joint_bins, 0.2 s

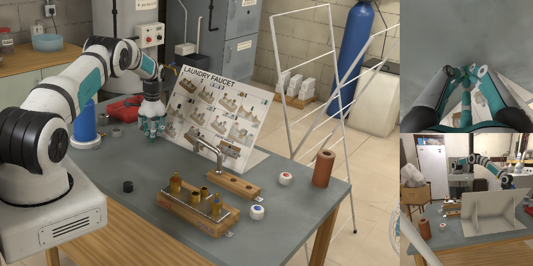R joints -39 72 46 0 61 47, 623 460 884, 0 0 -100, 99 -15 0, 8, tips 0 -12 147, 12 -4 147, 8 10 147, -7 10 148, -11 -3 147. Torso joints 756. Base. Camera -124 -728 1609, 57 69 -45, 79 -61 6

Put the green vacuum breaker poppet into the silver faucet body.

128 127 129 128 128 128 0 128 131 126 126 129 126 126 125 125 131 125 125 132 129 125 128 128 128 128
